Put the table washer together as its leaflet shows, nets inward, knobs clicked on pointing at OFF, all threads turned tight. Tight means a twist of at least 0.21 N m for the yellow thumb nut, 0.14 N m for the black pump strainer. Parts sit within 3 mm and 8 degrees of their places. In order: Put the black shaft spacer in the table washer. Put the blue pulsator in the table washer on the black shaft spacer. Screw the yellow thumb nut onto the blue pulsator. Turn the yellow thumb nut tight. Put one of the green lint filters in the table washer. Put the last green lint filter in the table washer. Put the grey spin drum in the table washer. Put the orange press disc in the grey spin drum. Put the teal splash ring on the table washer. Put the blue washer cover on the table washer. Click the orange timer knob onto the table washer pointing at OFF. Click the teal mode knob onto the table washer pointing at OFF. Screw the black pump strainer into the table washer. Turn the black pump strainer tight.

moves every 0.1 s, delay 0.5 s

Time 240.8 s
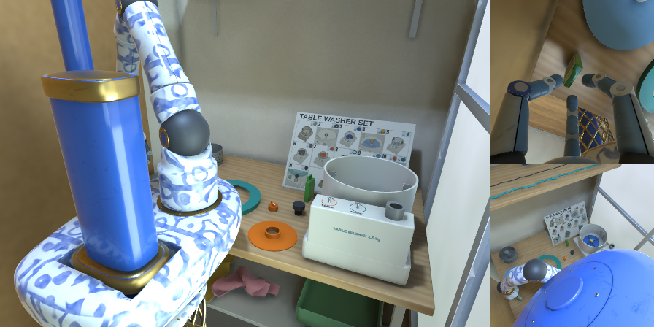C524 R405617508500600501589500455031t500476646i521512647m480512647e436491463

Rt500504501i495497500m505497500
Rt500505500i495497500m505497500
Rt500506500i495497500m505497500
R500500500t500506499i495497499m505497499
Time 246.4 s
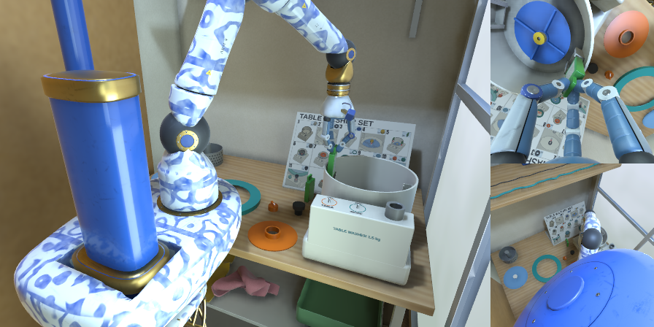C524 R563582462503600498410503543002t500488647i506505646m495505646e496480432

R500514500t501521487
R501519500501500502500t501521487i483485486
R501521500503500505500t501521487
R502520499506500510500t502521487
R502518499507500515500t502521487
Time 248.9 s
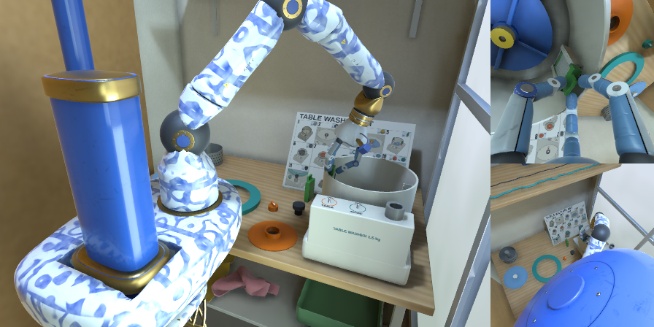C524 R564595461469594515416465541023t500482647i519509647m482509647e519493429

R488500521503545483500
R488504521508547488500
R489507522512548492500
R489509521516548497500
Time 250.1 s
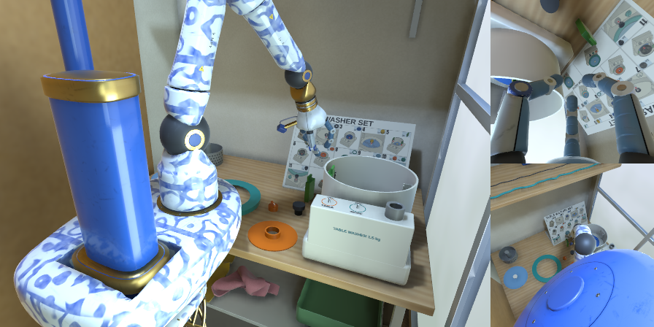C524 R557590482535591523541463583032t500476647i521512646m479512647e485476435

R497520513516544516500
R498520512514542515500
R499517511512538514500
R498513508509529511500
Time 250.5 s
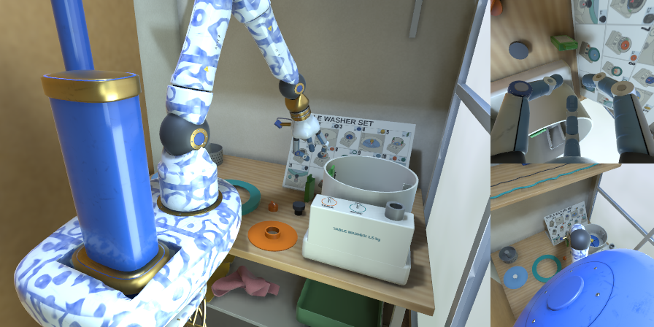C524 R555598489534591525587460528032t500476647i521512646m479512647e488479442

R499508505505518507500
R500503502502508503500
hold
hold
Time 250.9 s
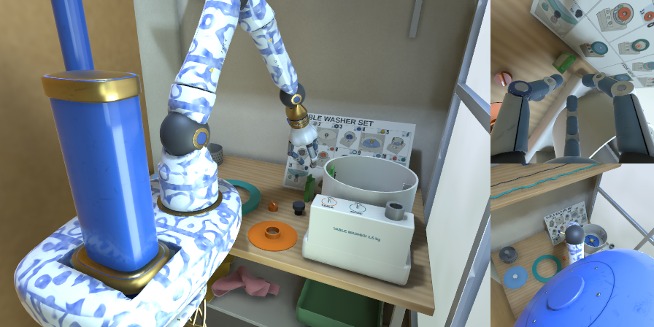C524 R553606494530592524590481462032t500476647i521512646m479512647e492483451

hold
R501502501499500502500
R504505503496500505500
R508508506491500510500
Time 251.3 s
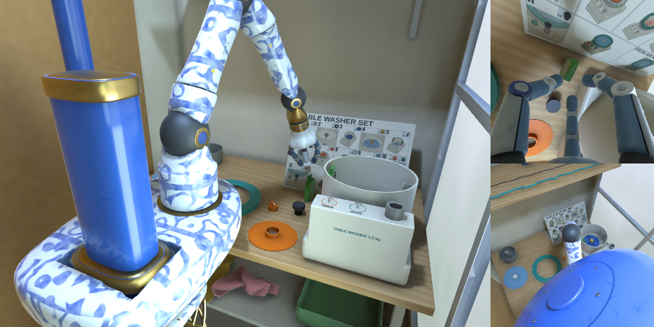C524 R553609496527593524580492441032t500476647i521512646m479512647e493485457

R510511509488499515500
R511513509487499515500
R510514506488500513500
R506516504491500509500
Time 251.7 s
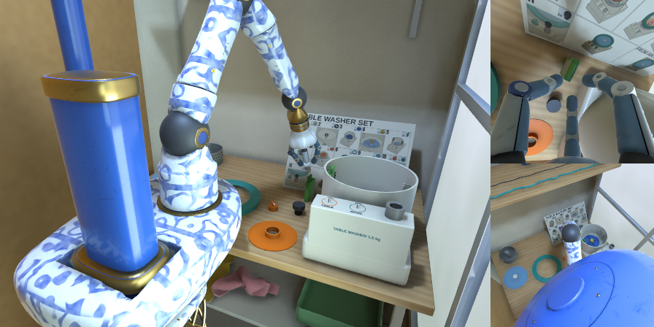C524 R553610496525594523580493441032t500476647i521512646m479512647e493486457

R503517503495500506500
R501516501
R501513500t500503500i498499500m503499500
R500508500t500505500i496498500m504498500
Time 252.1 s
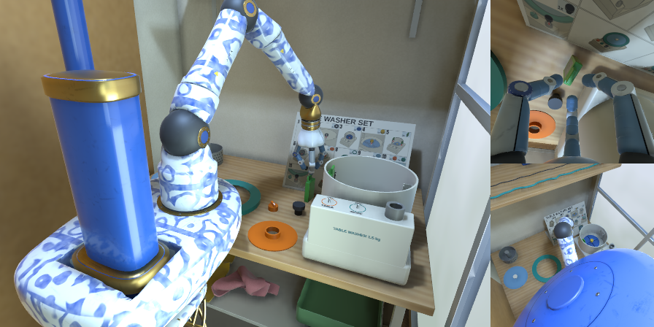C524 R557615499506600506582498442032t500476647i521512646m479512647e496495471

Rt500505500i496498500m504498500
Rt500505500i496498500m504497500
Rt500505500i496497500m504497500
Rt500505500i496497500m504497500
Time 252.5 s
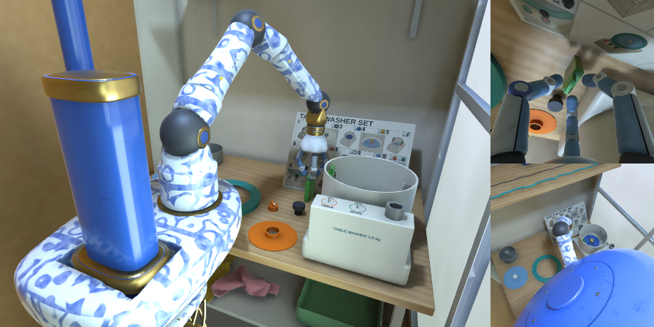C524 R558621500498600499581501442032t500476647i521512646m479512647e501504477

Rt500505500i496497500m505498500
Rt500505500i496498500m505498500
Rt500501500i496498500m505498500
Ri495497500m500500499
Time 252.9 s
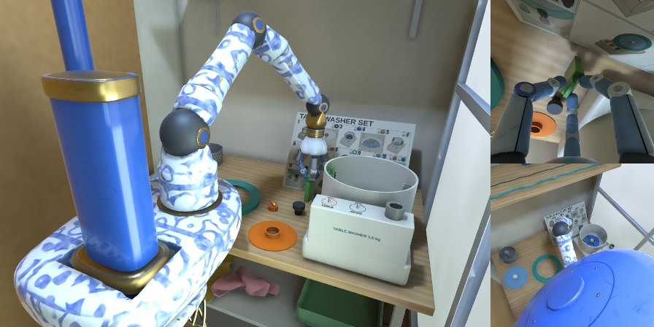C524 R558623500499600499581501442021t500482647i517510646m484509647e502505478

Ri495497499m499500499
Ri495497499
Rt500503499i498499499m501499500
R500498500t500510495i491494494m510494495
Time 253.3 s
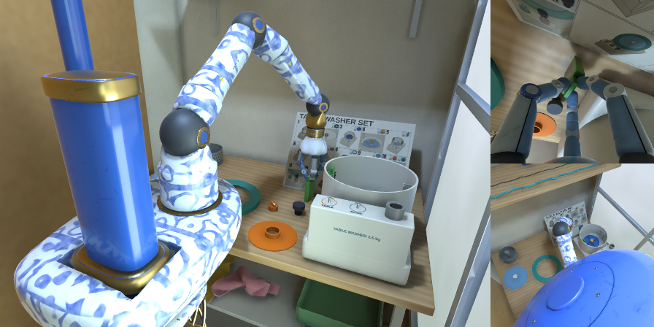C524 R558623500499600500581501442012t500487647i513508647m488507647e502505478

R500491500t500517491i484489488m518489489
R501482499501500499500t500520488i480486484m521487485
R504466498503499495500t500518490i481487486
R509452496506499491500m516488488
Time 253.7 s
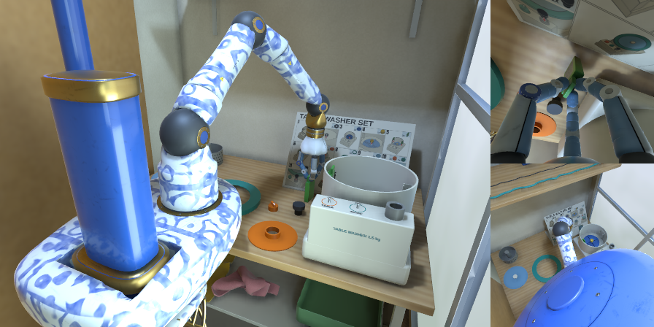C524 R558623500499600500581501442010t500486647i509506647m488507646e502505478

R516443492509499486500
R523440490511498483500
R529440487511498482500
R531442485509498483500
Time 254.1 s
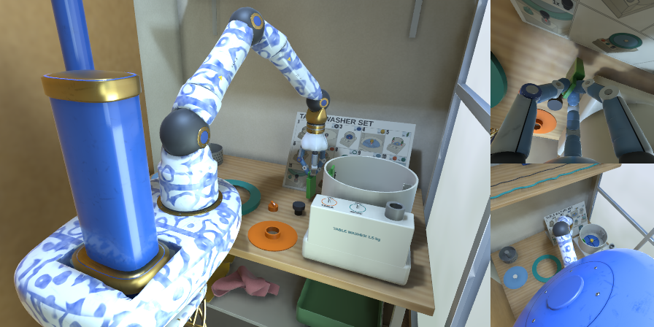C524 R558618500500600501582500442002t500488646i506506645m494506644e501503477

R534444481505497486500
R536448477502497490500
R537459466499498494500
R537471456496498498500
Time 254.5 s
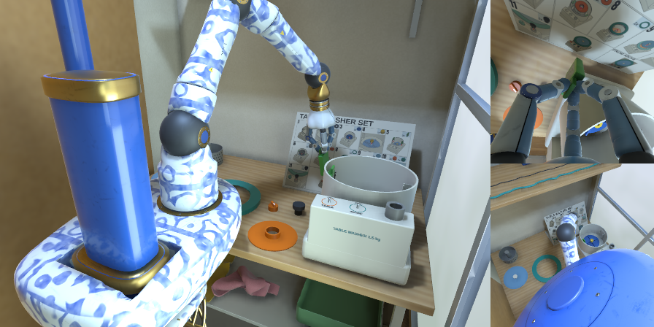C524 R567593497521597515582491444002t500488646i505506645m494506644e492489463

R536485447493498503500
R534496442491498508500
R533505441490498513500
R532511441490498517500
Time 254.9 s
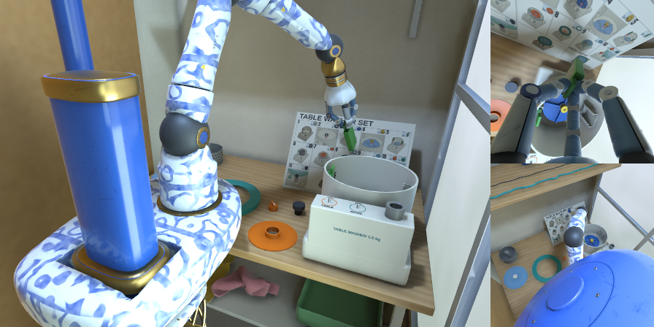C524 R582571488537590522582480446002t500488646i505506645m494506644e488481450

R531518446491498520500
R527524453492498520500
R518524469494498514500
R509520484497499507500
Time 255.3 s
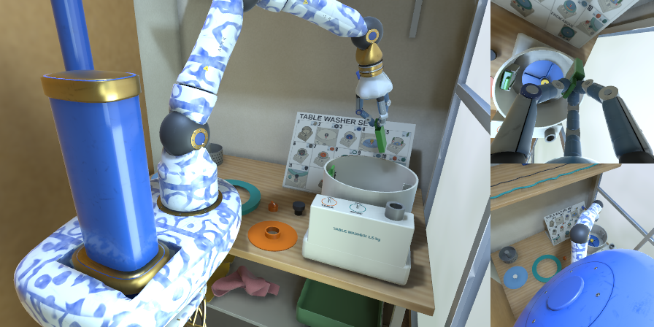C524 R596565465529594514585481451002t500488646i505506645m494506644e497483447

R503510496
R501503499
hold
hold
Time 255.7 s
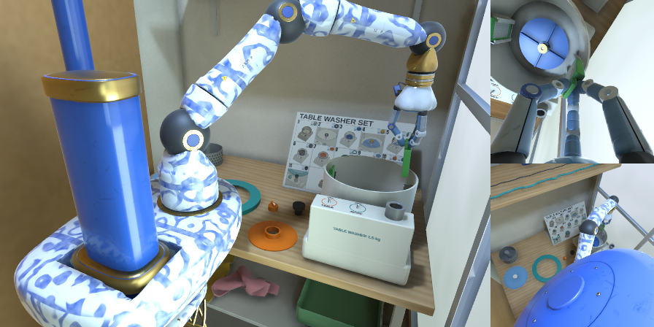C524 R607574443502600503589500455002t500488646i505506645m494506644e522499447

hold
hold
R503502500500500502500
R505505499501499503500
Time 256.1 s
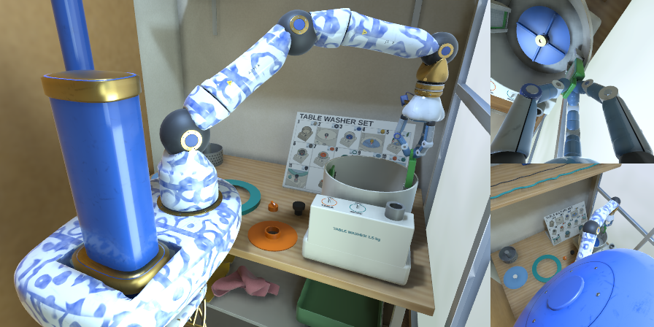C524 R609578441498600501589502455002t500488646i505506645m494506644e529506445

R505507499501499503500
R502507499501499502500
R501507500
R501507499
R500504499
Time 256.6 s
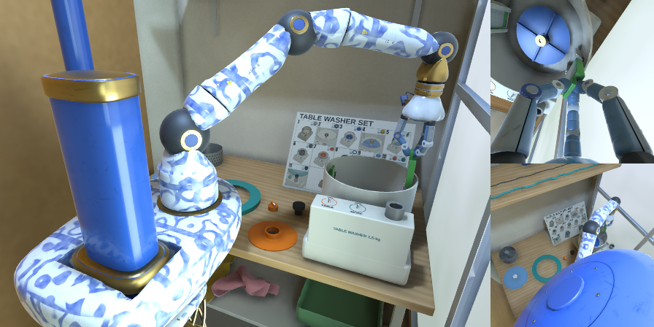C524 R609578441497600501589503455002t500488646i505506645m494506644e529507445

hold
hold
hold
R500507501499500500500
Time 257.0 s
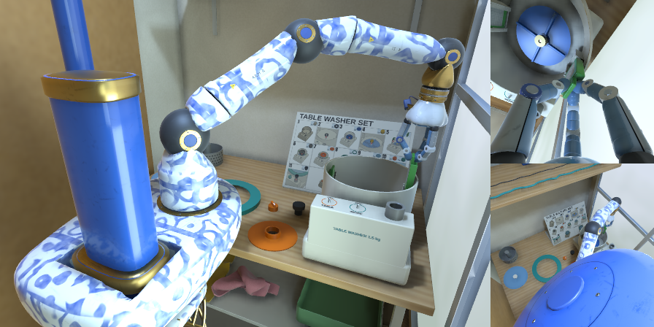C524 R610581441494600502590507457002t500488646i505506645m494506644e533510444

R500515501497500500500
R500520501496500498500
R499521501495501495500
R498519501494501489500
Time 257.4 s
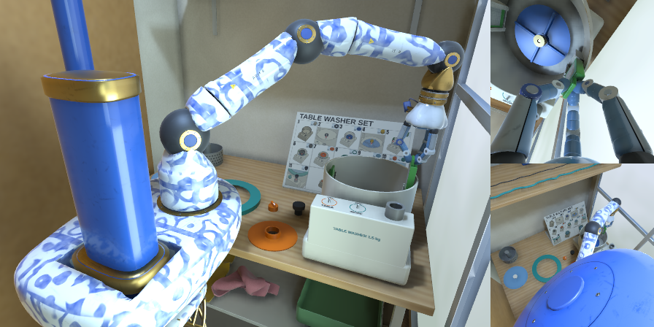C524 R610582441494600502590506457002t500488646i505506645m494506644e533510444

R497518501492500485500
R497515502492499483500
R498512501492500484500
R498508501493500487500
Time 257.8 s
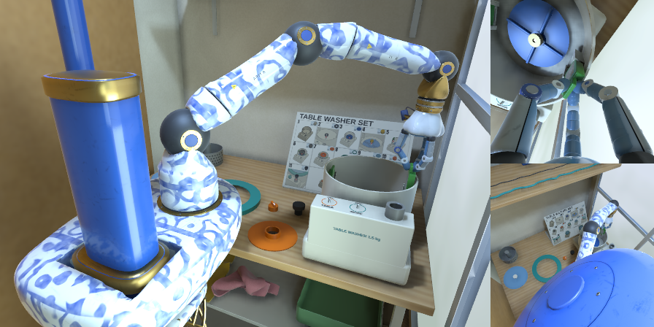C524 R610589441496600498590503456002t500488646i505505645m494506644e533511446

R499505501495500490500
R500502500497500494500t500512493i489490490m511491491
Rt500502498i500497497m500497498
Rt500495501i509501501m492501502
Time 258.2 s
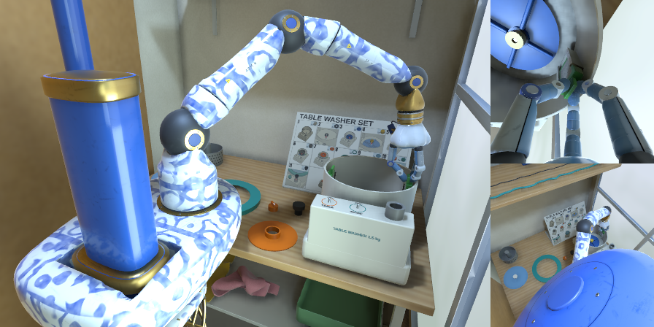C524 R610596441516598488588480457002t500488646i505506645m494506644e525505454

Rt500494502i510502502m491502502
Rt500494501i511502502m490502502
Rt500496501i512503503m491502502
Rt500499500i512503503m492502502
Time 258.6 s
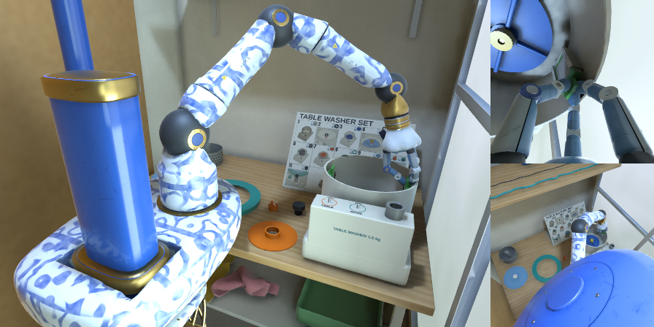C524 R609598441528594482585467459003t500489645i505507645m494507645e519502459

Rt500501500i513504503m492503502
R501500501i513504504
R499493502i513504504m494503502
R496484504501500500500t500497500i516506504m491505502
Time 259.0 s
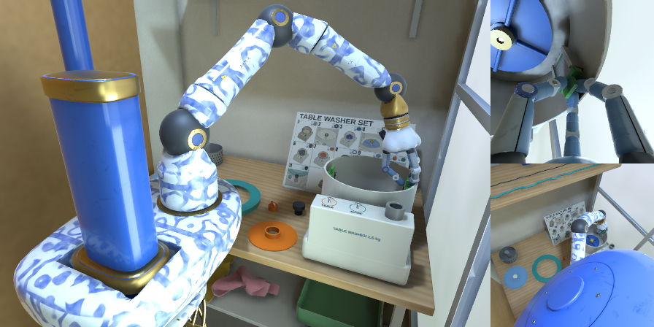C524 R609597441528594482585467459012t500482647i509507644m488507645e518502459

R490472509504499498500t500491500i518509502m488507501
R481465515508498495500t500486500i515509499m489507500
R468471526513497491500t500483500i509507498m490507499
R456483537518496489500i503504499
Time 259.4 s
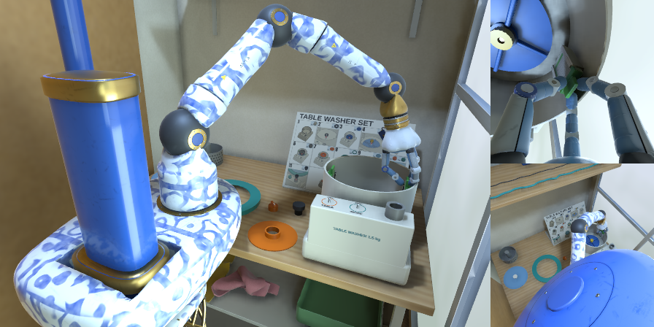C524 R609597441528594482585467459018t500482647i513508645m484508646e518502459

R450493543518496491500i499502499
R450498544516497494500
R451502545513497497500i499500500
R451503544511497500500
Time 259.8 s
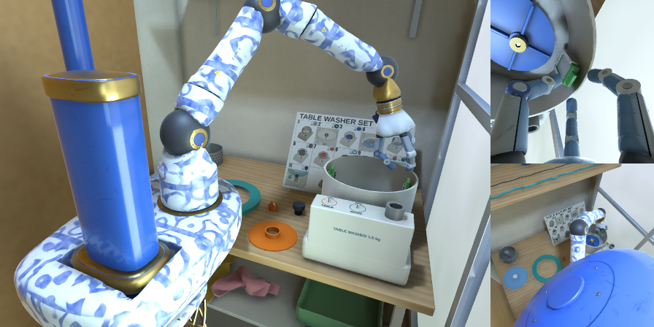C524 R604585446534593490584465458048t500472647i533516648m472515648e510494456

R451505544509497502500
R451507545508498504500
R451509545507498505500
R451510545507498506500
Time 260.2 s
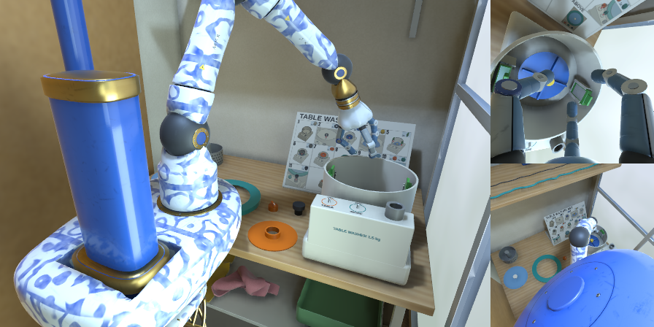C524 R583583465546588514581465453060t500462647i533519646m467519647e491480445

R452511544506498507500
R452512544506498508500
R452512545505498508500
R452512545504498508500
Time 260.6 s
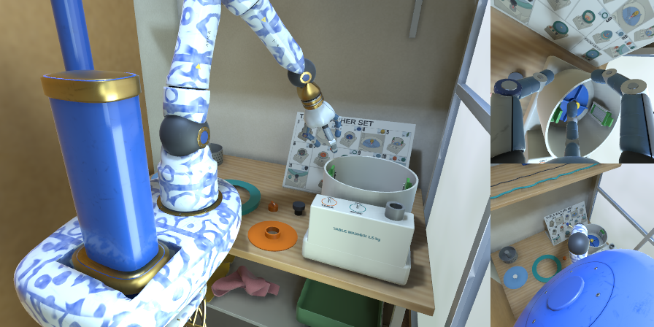C524 R563585484543586527584473452060t500462647i533519647m467519647e481477441

R452512545504498509500
R452512545504499509500
R452513544504499508500
R452513545503498508500
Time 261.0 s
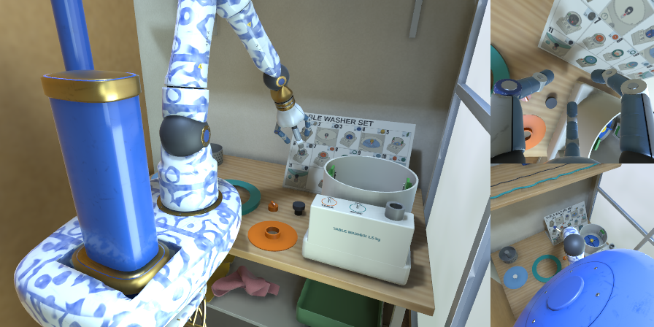C524 R542590503534587535587485452060t500462647i533519647m467519647e477477444

R452512545503498508500
R452512545503498507500
R453513545503499507500
R453513545503499507500
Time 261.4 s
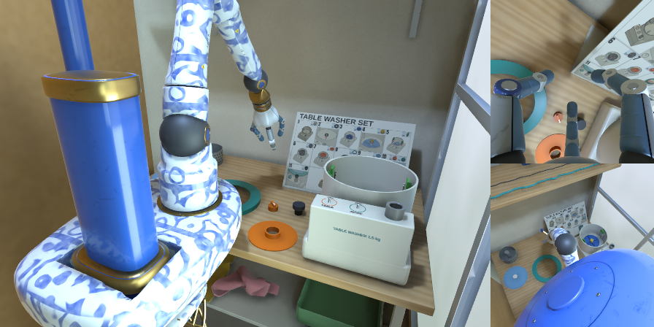C524 R522596522524589540588498453060t500462647i533519647m467519647e474479452

R453512545504499506500
R452512545504499506500
R452513546503499506500
R453513545503499505500
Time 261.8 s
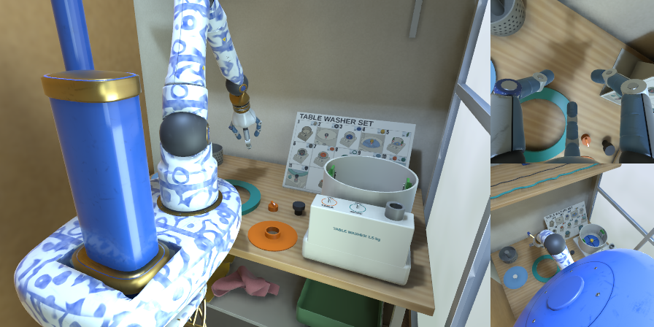C524 R501602541514589543589508455060t500462647i533519647m467519647e470484463

R455512543503500504500
R460511539502500504500
R470508530
R482505519501499502500
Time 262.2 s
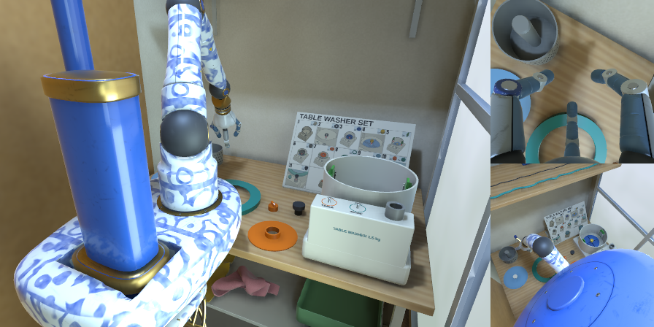C524 R481608560505588547588518456060t500462647i533519647m467519647e462492475

R493501509
R499500503
hold
hold
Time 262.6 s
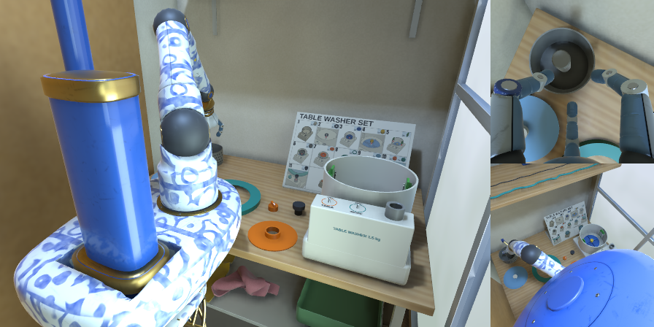C524 R462613577500588548587523457060t500462647i533519647m467519647e451503485

hold
hold
R501499500
hold
hold
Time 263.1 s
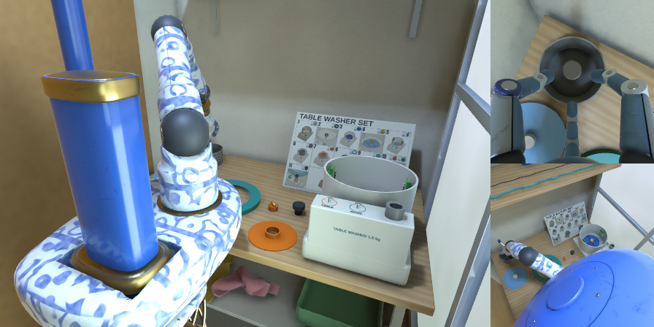C524 R459614580499587549587525458060t500462647i533519647m467519647e448507488

hold
R500505503
R501511507
R501517511
R500520512
R499519511
R500516509
R500513507
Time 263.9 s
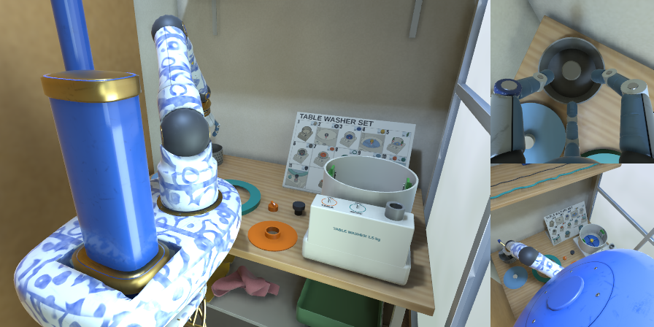C524 R459614581499587549587525458060t500462647i533519647m467519647e448507488

R500510506t500503500i497498500m503499500
R500506503t500505500i495497500m505497500
Rt500505500
R500500500t500505500i495497500m504497500
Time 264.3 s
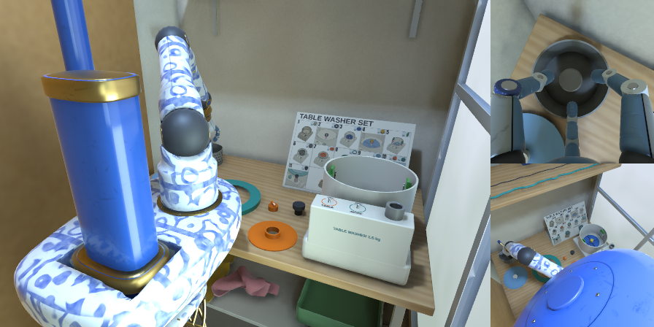C524 R459622586499587549587525458060t500462647i533519647m467519647e448515493

Rt500505500i495497500m505497500
Rt500505500
Rt500505500i495497500m505498500
Rt500505500i495497500m499501500
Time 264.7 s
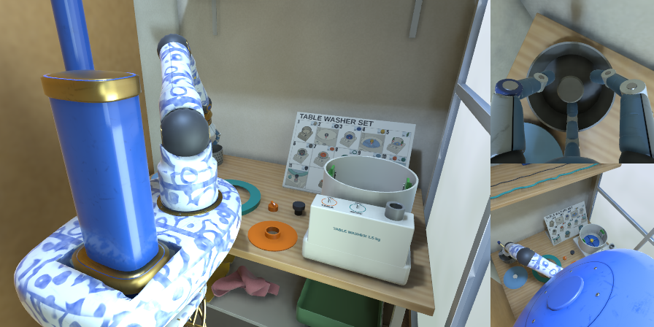C524 R459627588499587549587525458055t500465647i531518647m469518647e449519496

Rt500501500
R500499500500501500500t500499500i495497500
Rt500502499i499499499m502498499
R500500500t500511496i490494495m512493496
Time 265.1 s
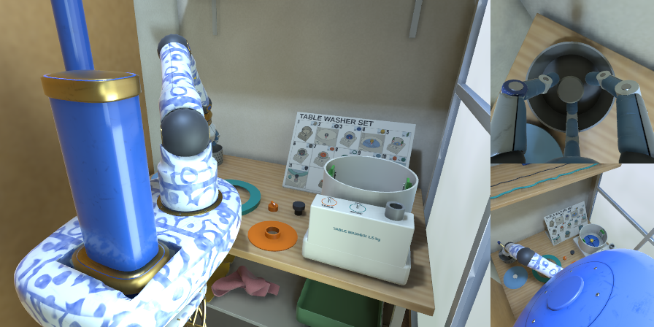C524 R459627588499587549587525458043t500471647i525515647m474515647e449519496

Rt500515495i485491492m518489493
Rt500518493i480488489m521487490
Rt500520491i477487487m524486488
hold
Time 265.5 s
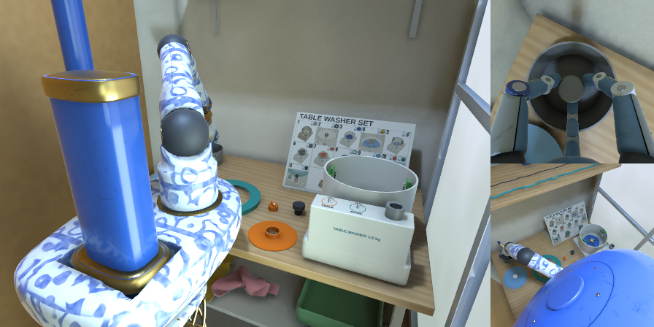C524 R459627588499587549587525457039t500473647i521512647m473516647e448519496

Rt500520491i477487486m525485487
Ri477486486
Rt500522490i475485484m527484485
Rt500524488i472484482m530482482
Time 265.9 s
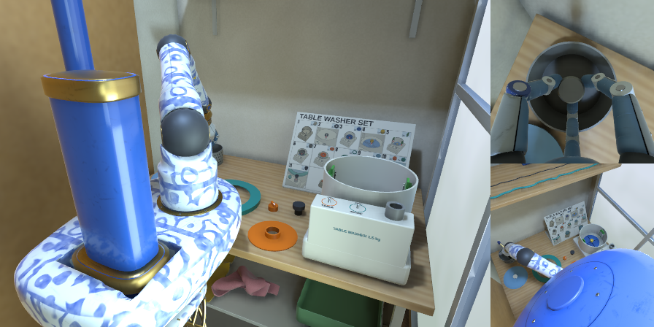C524 R459627588499587549587525457034t500475646i519511646m475515646e448519496

R500499500t500526487i470482480m532481480
R501492500
R502483498
R509470491502502501500e501477486
R519461482503504501500e507465479
R531461470503507501500
R540467462502509502500
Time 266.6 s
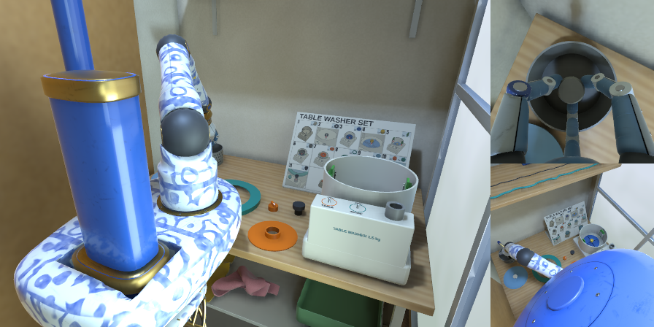C524 R459626588499588548587524457033t500476646i518511646m476515646e448519496

R546472457501511502500
R547476455500512501500t500526486i473481480
R547478455499512501500
R547479455499512501500
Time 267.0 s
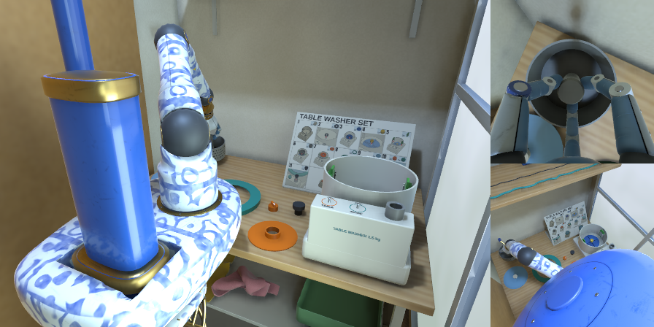C524 R463616584500586550585526455031t500476646i517512645m477514646e449510490

R548479455499512500500
R548479455500512500500
R548479455499512500500
R549480455499513500500
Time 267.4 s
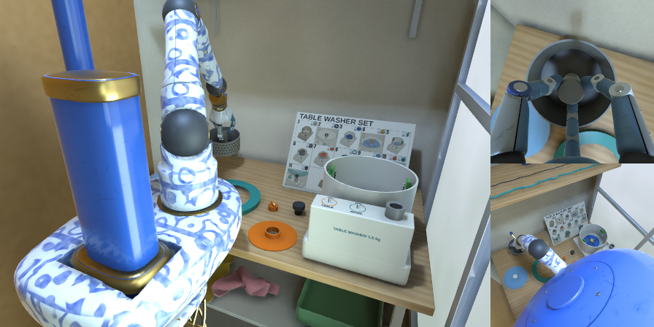C524 R481603567506585552577530444031t500476646i517512645m477514646e459494477

R548480456498513499500t500525487i473480481m531483481
R548480455497513500500
R549480456496512501500
R550480457495512501500
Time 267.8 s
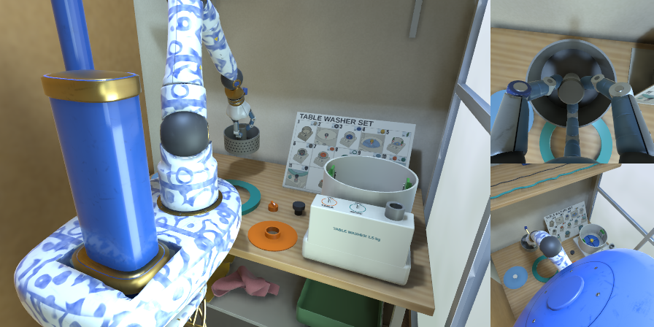C524 R501594549514585551566530431031t500476646i517512645m477514646e466484464

R550480458493513502500
R550481457492513503500
R551480456492513503500i473480480
R550480455493513502500
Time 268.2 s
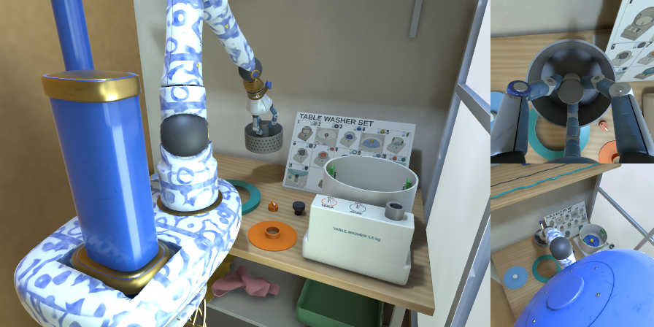C524 R521585530522586546553529420031t500476646i518512646m478514646e467479452

R548481454495514500500
R546483452496514499500
R545486449498514498500
R543490447499514497500
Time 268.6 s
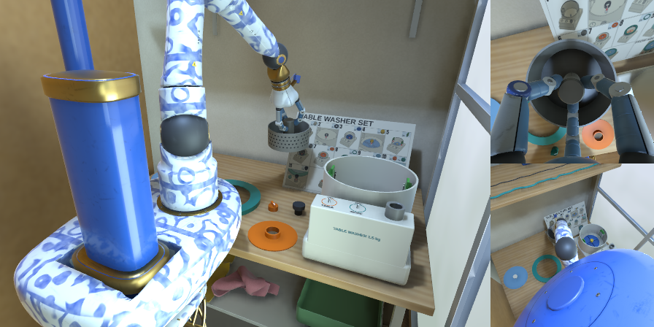C524 R541577511526590534537524410031t500476646i518511646m478514646e469477448

R541495445501515495500
R538500445502515494500
R534510445503515494500
R529521448504515494500
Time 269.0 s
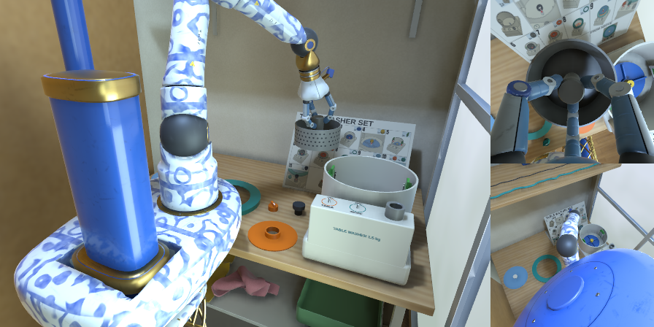C524 R561570492529593522518517403031t500476646i518511646m478514646e473478449

R518537461504513495500
R507547475503510497500
R500541488502506499500
R498527495501503500500
